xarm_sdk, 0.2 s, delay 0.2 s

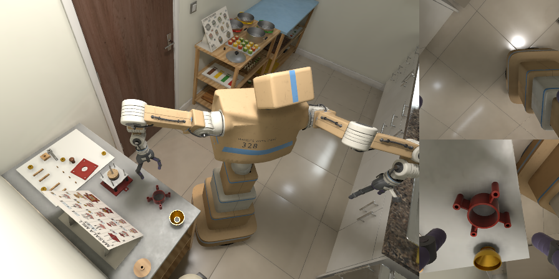R 33 -535 182, 28 15 -95, -47 88 0, 84, tips 0 -50 146, 0 50 147. L 385 415 402, 0 0 -100, 0 -100 0, 126, tips 0 75 146, 0 -74 147. Base. Camera 670 -448 1305, -58 19 -79, 18 98 10
right.set_servo_cartesian([33.5, -534.6, 182.2, -179.9, 18.5, -151.9])
right.set_gripper_position(564)
right.move_thumb(0.0, -50.3, 146.3)
right.move_index(0.0, 49.9, 146.9)
left.set_servo_cartesian([385.2, 414.8, 401.9, -180.0, 0.2, 0.0])
left.set_gripper_position(850)
left.move_thumb(0.0, 74.5, 146.0)
left.move_index(0.0, -74.1, 146.5)
base.move(0.0, 0.0, 0.0)

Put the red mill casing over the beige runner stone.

right.set_servo_cartesian([65.2, -522.2, 138.1, -179.0, 11.0, -142.3])
right.set_gripper_position(566)
right.move_thumb(0.0, -50.5, 146.3)
right.move_index(0.0, 50.3, 146.9)
left.set_servo_cartesian([384.9, 414.2, 402.4, -179.9, 0.1, 0.0])
base.move(-0.2, -0.1, 0.0)
